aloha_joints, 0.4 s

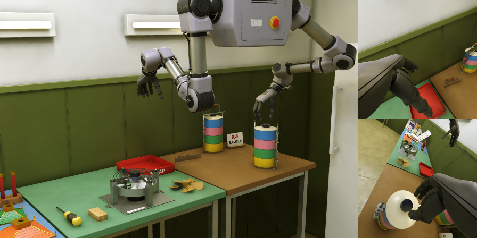R joints -34 49 124 71 -60 -61, 249 -319 249, -1 -1 -100, 26 96 -1, 38, tips 15 20 125, 23 73 126, 5 74 126, -13 68 122, -33 69 110. L joints -5 -4 132 12 -87 10, 424 195 381, 4 -34 -94, -100 -3 -3, 96, tips 15 12 123, 26 -105 124, 5 -106 125, -16 -106 122, -40 -102 103. Torso joints 783. Base. Camera -1318 1079 664, 85 -49 -20, -50 -86 -1
[-0.093, -0.068, 2.305, 0.211, -1.511, 0.173, 1.00, 0.015, 0.012, 0.123, 0.026, -0.105, 0.124, 0.005, -0.106, 0.125, -0.016, -0.106, 0.122, -0.040, -0.102, 0.103, -0.590, 0.853, 2.160, 1.243, -1.042, -1.062, 0.40, 0.015, 0.020, 0.125, 0.023, 0.073, 0.126, 0.005, 0.074, 0.126, -0.013, 0.068, 0.122, -0.033, 0.069, 0.110, 0.783, 0.000, 0.000, 0.000]

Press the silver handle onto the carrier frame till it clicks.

[-0.094, -0.068, 2.305, 0.210, -1.511, 0.173, 1.00, 0.015, 0.012, 0.123, 0.026, -0.105, 0.124, 0.005, -0.106, 0.125, -0.016, -0.106, 0.122, -0.040, -0.102, 0.103, -0.612, 0.860, 2.192, 1.112, -0.903, -0.763, 0.48, 0.015, 0.016, 0.125, 0.024, 0.076, 0.126, 0.005, 0.077, 0.126, -0.013, 0.078, 0.122, -0.035, 0.078, 0.110, 0.783, 0.000, 0.000, 0.000]
